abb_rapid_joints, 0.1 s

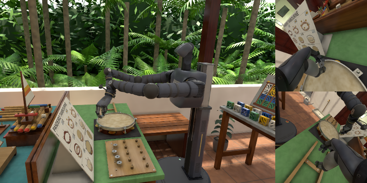R joints 72 33 -47 61 97 -103 -74, 597 -225 127, 0 0 -100, -20 98 0, 38, tips 15 20 124, 24 73 125, 6 73 125, -10 40 66, -22 39 59. L joints 92 17 -95 69 57 -93 100, 680 141 100, 0 0 -100, -66 -75 0, 16, tips 15 -31 124, 23 -61 125, 6 -64 125, -10 -43 56, -22 -42 51. Torso joints 610. Base. Camera 652 1300 581, -17 -95 -26, -99 17 4
T_ROB_R: MoveAbsJ [72.0,33.0,-46.9,61.1,97.0,-102.8,-74.0], vmax, fine, tool0;
T_ROB_R: g_MoveTo 38.3;
T_ROB_R: Set_thumb [15.2,20.1,124.3];
T_ROB_R: Set_index [23.6,73.4,125.2];
T_ROB_R: Set_middle [6.1,73.4,125.1];
T_ROB_R: Set_ring [-10.3,40.0,66.3];
T_ROB_R: Set_little [-21.6,39.3,59.4];
T_ROB_L: MoveAbsJ [91.9,17.1,-94.7,68.7,56.9,-93.4,100.0], vmax, fine, tool0;
T_ROB_L: g_MoveTo 16.3;
T_ROB_L: Set_thumb [14.7,-31.4,124.1];
T_ROB_L: Set_index [23.4,-61.2,125.0];
T_ROB_L: Set_middle [5.8,-64.2,125.1];
T_ROB_L: Set_ring [-9.9,-42.7,56.1];
T_ROB_L: Set_little [-22.0,-42.0,50.9];
Set_torso [610.1];
Set_base [0.0,0.0,0.0];

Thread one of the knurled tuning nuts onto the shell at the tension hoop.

T_ROB_R: MoveAbsJ [72.3,33.0,-46.8,61.1,97.1,-103.0,-73.8], vmax, fine, tool0;
T_ROB_R: g_MoveTo 38.2;
T_ROB_R: Set_thumb [15.3,19.8,124.4];
T_ROB_R: Set_index [23.7,72.8,125.5];
T_ROB_R: Set_middle [6.1,73.7,125.3];
T_ROB_R: Set_ring [-10.3,40.1,66.5];
T_ROB_R: Set_little [-21.4,39.3,59.3];
T_ROB_L: MoveAbsJ [92.3,6.4,-95.2,56.8,58.4,-94.4,100.8], vmax, fine, tool0;
T_ROB_L: g_MoveTo 0.7;
T_ROB_L: Set_thumb [14.9,-41.1,121.6];
T_ROB_L: Set_index [22.7,-57.2,123.9];
T_ROB_L: Set_middle [5.7,-58.4,123.1];
T_ROB_L: Set_ring [-10.0,-43.0,56.1];
T_ROB_L: Set_little [-21.6,-42.0,50.8];
Set_torso [607.6];
